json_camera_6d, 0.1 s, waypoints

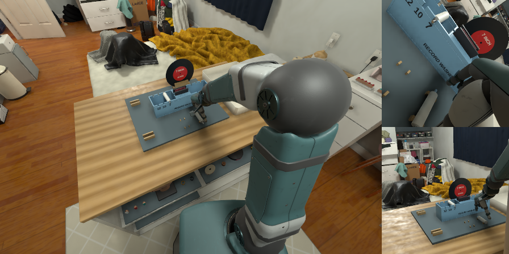R 41 -75 781, 15 55 82, -45 -70 55, 70, tips 15 -13 123, 16 101 125, 6 44 74. Base. Camera 628, 0 -62 -78
{"arm": {"position": [0.041, -0.075, 0.781], "rotation": [-0.882, 0.449, -0.141, -0.446, -0.702, 0.555], "gripper": 0.070, "thumb": [0.015, -0.013, 0.123], "index": [0.016, 0.101, 0.125], "middle": [0.006, 0.044, 0.074]}, "base": [0.000, 0.000, 0.000]}

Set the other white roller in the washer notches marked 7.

{"arm": {"position": [0.041, -0.059, 0.801], "rotation": [-0.880, 0.454, -0.143, -0.451, -0.700, 0.554], "gripper": 0.071, "thumb": [0.015, -0.014, 0.123], "index": [0.015, 0.106, 0.124], "middle": [0.006, 0.044, 0.074]}, "base": [0.000, 0.000, 0.000]}
